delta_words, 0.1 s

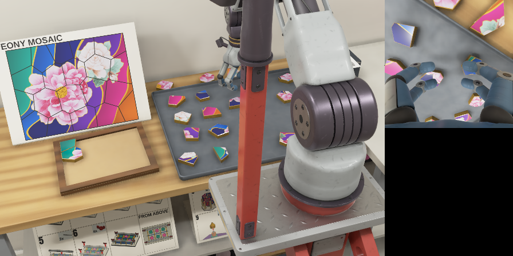R 113 856 1277, -1 100 0, 71 1 70, 47, tips 19 -31 131, 18 31 131, -18 31 131, -18 -31 131. Base. Camera 903, -2 63 78, 100 4 0

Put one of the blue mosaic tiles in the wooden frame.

R right 34 down 7 away 29 cw 4 tipright 1 open 1t500500500i500500500m500500500r500499500
